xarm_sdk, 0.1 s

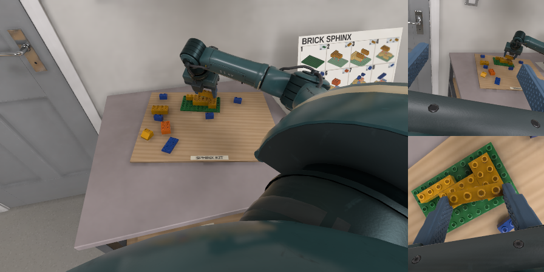R 526 -484 85, 20 -42 -89, -91 -42 0, 62. L 310 242 435, 65 -76 -7, -76 -65 -5, 110. Base. Head -44 47. Camera 87 -55 493, 50 -47 -73, -69 -72 0
right.set_servo_cartesian([526.3, -483.7, 84.8, -179.7, -27.6, -65.5])
right.set_gripper_position(483)
left.set_servo_cartesian([310.0, 241.6, 434.9, -146.0, -85.2, -83.5])
left.set_gripper_position(850)
base.move(0.0, 0.0, 0.0)
head.move(-43.7, 46.6)

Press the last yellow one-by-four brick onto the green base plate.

right.set_servo_cartesian([544.5, -459.9, 88.5, -179.8, -27.5, -55.7])
right.set_gripper_position(413)
base.move(-0.2, 0.1, 0.0)
head.move(-43.6, 46.5)
